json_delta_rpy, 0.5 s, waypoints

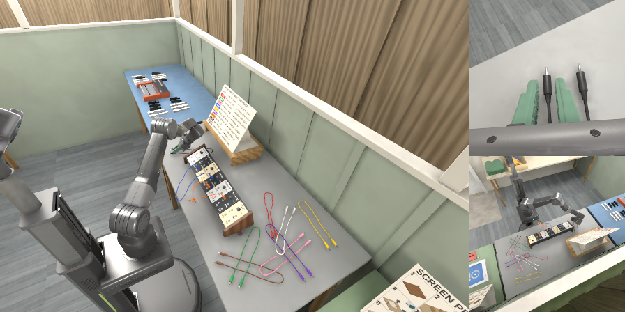R 390 572 29, -68 32 -66, 42 91 0, 18. Base. Camera 164 -660 1012, 37 66 -65, 88 -47 2

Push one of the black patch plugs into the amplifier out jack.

{"arm": {"position": {"x": 8.8, "y": -4.7, "z": 20.0}, "rotation": {"roll": -0.5, "pitch": -0.4, "yaw": 0.5}, "grip": 0.24}, "base": {"forward": 0.1, "left": 0.1, "turn_left": 0.0}}
